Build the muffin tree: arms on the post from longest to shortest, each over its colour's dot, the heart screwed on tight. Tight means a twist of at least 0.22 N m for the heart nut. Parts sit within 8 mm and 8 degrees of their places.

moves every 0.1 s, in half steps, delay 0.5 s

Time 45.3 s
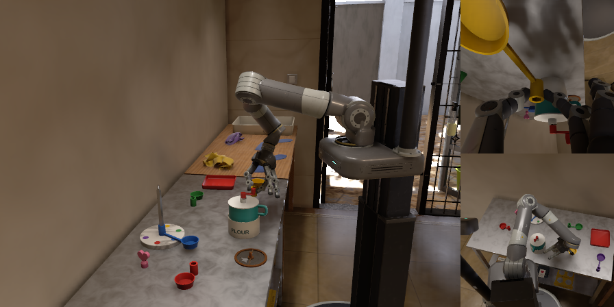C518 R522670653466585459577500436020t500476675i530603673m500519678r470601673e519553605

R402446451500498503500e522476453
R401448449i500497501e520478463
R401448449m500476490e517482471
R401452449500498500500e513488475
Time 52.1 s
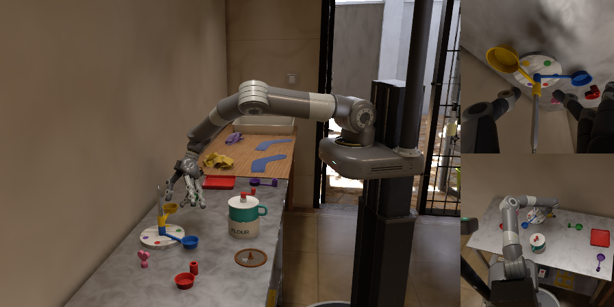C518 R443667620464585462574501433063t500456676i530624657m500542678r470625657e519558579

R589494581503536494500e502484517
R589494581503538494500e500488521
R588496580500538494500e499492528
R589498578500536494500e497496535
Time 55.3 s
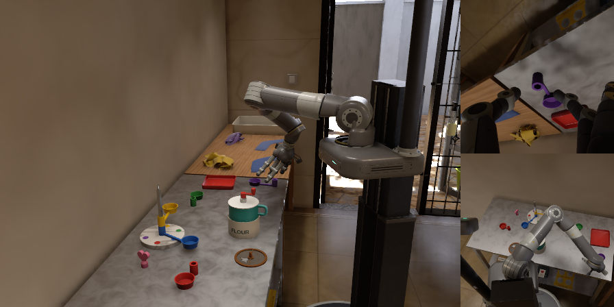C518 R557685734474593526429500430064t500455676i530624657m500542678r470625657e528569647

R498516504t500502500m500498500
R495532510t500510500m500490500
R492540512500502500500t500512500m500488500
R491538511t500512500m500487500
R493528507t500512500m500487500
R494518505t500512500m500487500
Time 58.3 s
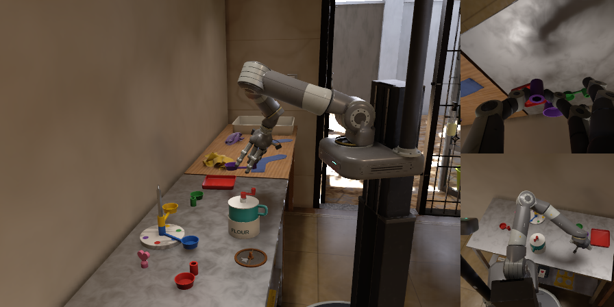C518 R523657703469593522442500418020t500476676i530595676m500520678r470598675e521546607

R421466418500486500500e529482431
R421468418499486501500e529484436
R422468417499486501500e529488442
R421470418500488500500
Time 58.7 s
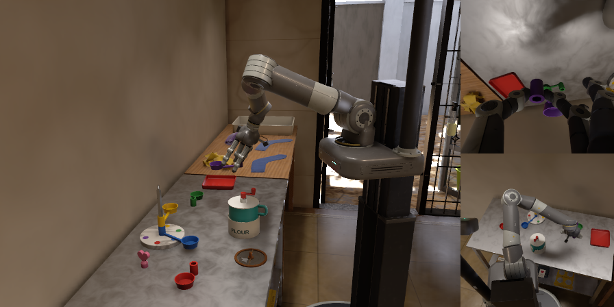C518 R506648685467593519450500413020t500476676i530595676m500520678r470598675e525539586

R421470418500488500500
R421472418499486501500
R421472418499486501500e519502464
R419474416500488500500
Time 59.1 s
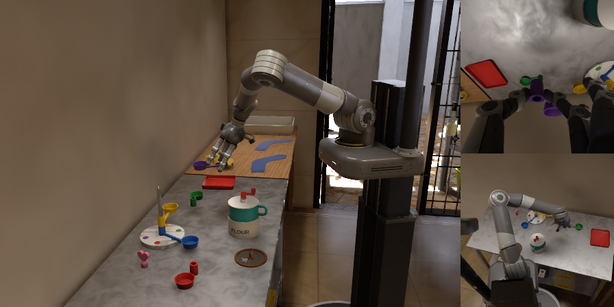C518 R488641666465593515460500408020t500476676i530595676m500520678r470598675e531535570

R418478415500488500500
R420480414499486501500
R421482418499486501500
R419488416499488501500e498522483
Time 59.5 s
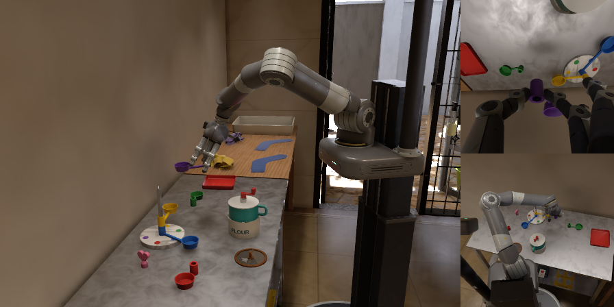C518 R470634647464593512469500405020t500476676i530595676m500520678r470598675e537533559

R418494415499490501500
R424504418500490500500
R430514428501492501500
R448520448500494503500
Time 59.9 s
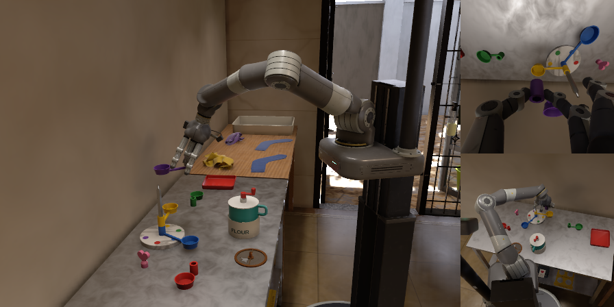C518 R452630628464593508479500402020t500476676i530595676m500520678r470598675e540535553

R466520466
R481514482
R492508491
R496504496
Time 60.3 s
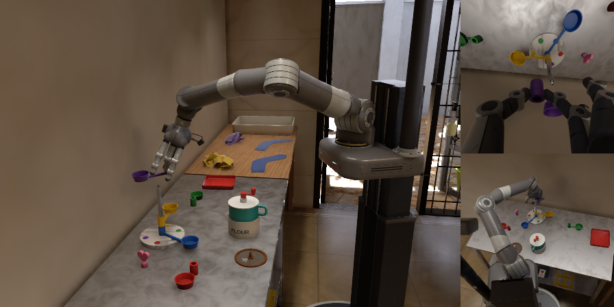C518 R435629610464593506486501401020t500476676i530595676m500520678r470598675e539540550

hold
hold
hold
hold
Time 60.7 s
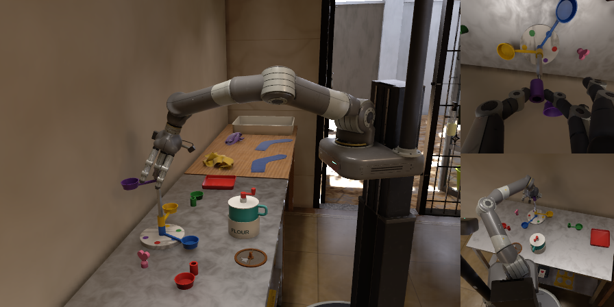C518 R428633603463593505488501401020t500476676i530595676m500520678r470598675e536546550

R500504500497500503500
R500510500495500507500
R500518500495500507500
R501524499
R500528500499500501500
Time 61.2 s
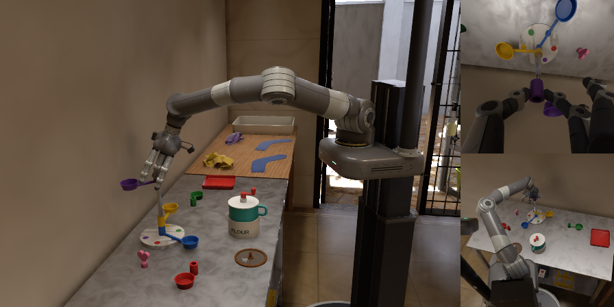C518 R428634603463593505488500401020t500476676i530595676m500520678r470598675e536546550

R500530500
R501530501
R500532500
R500544500
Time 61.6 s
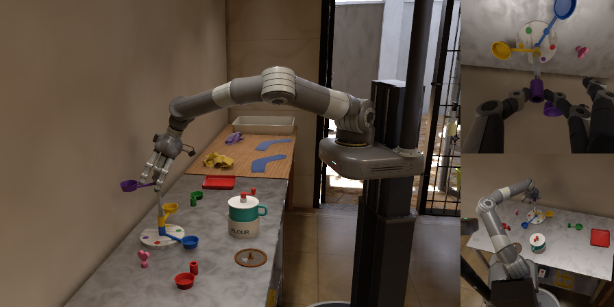C518 R428637602459591502488497401020t500476676i530595676m500520678r470598675e536546550

R500560500501498499500e486542496
R500576500503500497500
R500584500503500497500
R500574500503500497500
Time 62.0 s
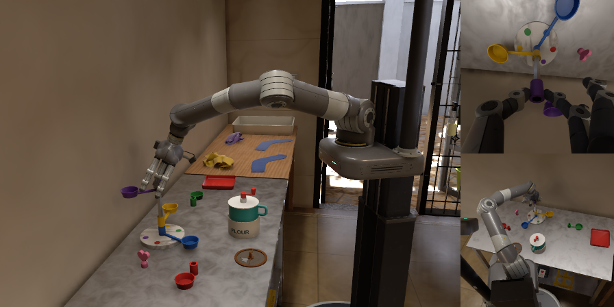C518 R428643602459591502488497401020t500476676i530595676m500520678r470598675e535548550

R500558500503500497500
R500536500
R500520500
R500508500
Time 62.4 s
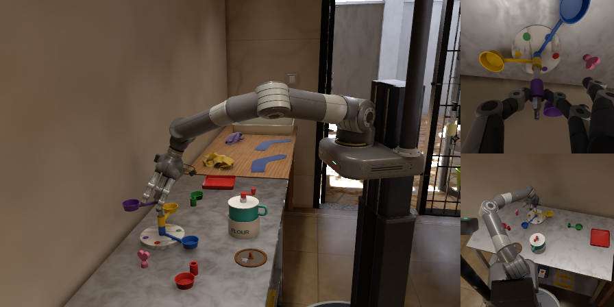C518 R428658602461592503488498401020t500476676i530595676m500520678r470598675e532557549

hold
hold
hold
R500500500t500507498m500489496
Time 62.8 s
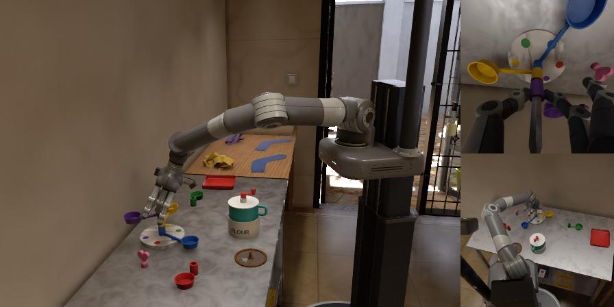C518 R428669602462593504488500401020t500476676i530595676m500520678r470598675e530565550

R500502500t500500499m500499500
Rt500498500m500501500
Rt500497500m500502500
Rt500497500m500503500
Rt500493500i500509496m500509499r500508496
Ri500516492r500515491
Rt500496500i500521488m500506500r500520487
Rt500499500i500519488m500502500r500517488
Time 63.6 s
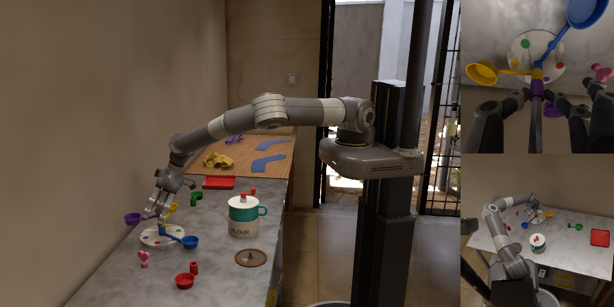C518 R428670602462592504488500401023t500475676i530595676m500521679r470598675e530566550

R508490500t500492500i500514489m500508500r500512491
R524476500t500487500i500509493m500513500r500507494
R544456507499496499500i500504496r500504496
R559440517499492499500i500505496r500503497
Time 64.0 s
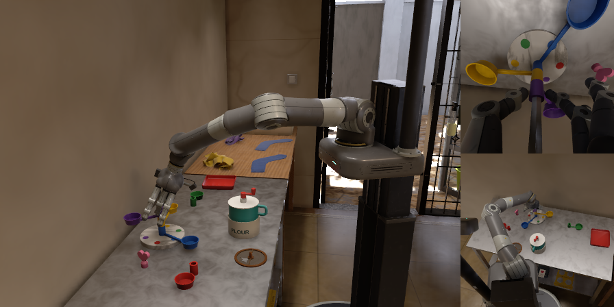C518 R428670602462592504488500401035t500469676i530602673m500528678r470604672e529566550

R560442540501486499500r500504496e518442500
R549458563501476499500i500504496m500501500r500503497e497458527
R535480590500468497500i500501498e474474558
R524496613499462499500e454492587
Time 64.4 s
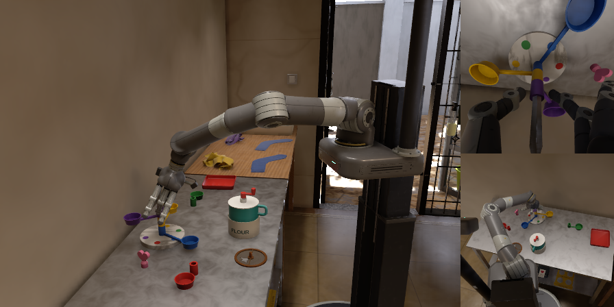C518 R430668602462592504488500401049t500463676i530620661m500535678r470621660e531563549

R522508623499458499500r500503497
R520512624499456499500i500501500
R521518621499458499500i500500501r500503497
R521522621501458499500i500500501r500503497
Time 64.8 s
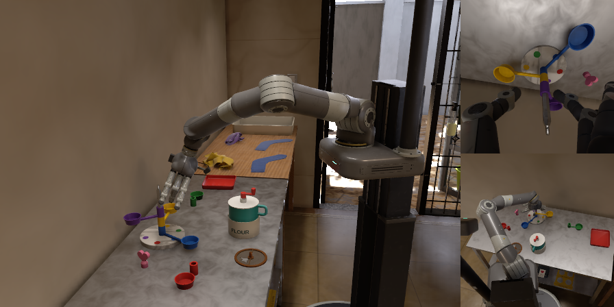C518 R442657610462593500500500400063t500456676i530624657m500542678r470621660e534551550

R519526620501458499500r500506494e471540620
R519528617500460500500r500507494e478548625
R519536617500462500500e488554627
R519542614500464500500i500501499r500503497e498562626
